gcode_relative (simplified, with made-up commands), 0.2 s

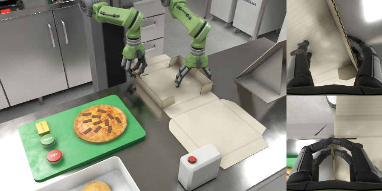R 438 -133 40, 0 0 -100, 1 100 0, 0, tips 19 -9 141, 18 1 138, -18 6 142, -18 -10 143. L 602 75 16, 1 1 -100, 48 88 2, 126, tips 18 74 146, 18 -74 147, -18 -74 147, -18 74 147. Base. Camera 1381 -633 780, -67 39 -63, 50 87 0

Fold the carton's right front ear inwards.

T1 G91 G1 X-0.3 Y0.5 Z0.8
T1 M100 (thumb) 0.0 -10.8 6.0
T1 M100 (index) 0.0 13.3 11.2
T1 M100 (middle) 0.0 11.7 10.1
T1 M100 (ring) 0.0 -11.7 10.0
T2 G91 G1 X0.0 Y0.0 Z0.0 A0.0 B0.0 C0.0 S116.3
